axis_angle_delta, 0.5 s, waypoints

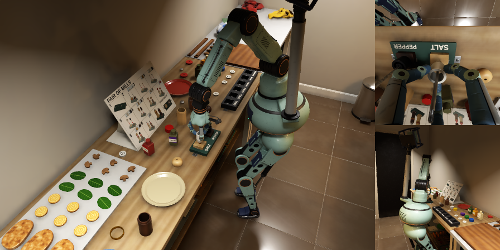R 351 323 91, -2 -9 -100, 79 60 -7, 32, tips 0 -24 147, 20 11 147, -22 13 146. Base. Camera 344 1495 1088, 5 -78 -63, -100 -5 -1

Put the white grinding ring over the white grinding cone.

position: 0.0 0.0 -1.4; rotation: 0.45 -0.77 0.46 0.1; gripper: 1.7; thumb: 0.0 1.0 -0.3; index: -1.1 -0.8 -0.5; middle: 1.1 -0.6 -0.4
base: 0.0 0.0 0.0
